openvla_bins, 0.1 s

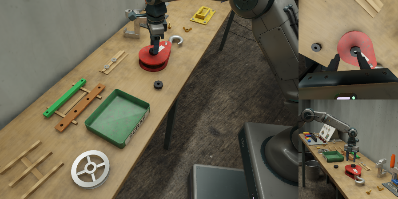R 22 -225 875, -1 63 78, -20 -76 61, 50. Camera 639, 1 -64 -77

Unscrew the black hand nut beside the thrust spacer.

127 123 130 127 142 145 116
